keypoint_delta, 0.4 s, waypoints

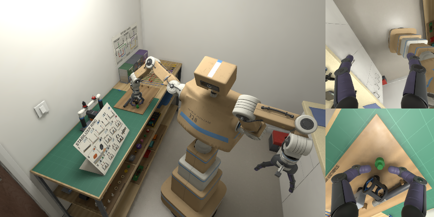R -223 1126 1369, 0 100 0, -91 0 -42, 36, tips 0 -27 130, 0 26 131. L 494 780 446, 0 100 0, -73 0 68, 126, tips 0 75 146, 0 -74 147. Base. Camera 1164, 1 65 76, 100 -1 0

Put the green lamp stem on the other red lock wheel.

R499526500504500502496500498t500500500i500500500 L500500500 B500500500
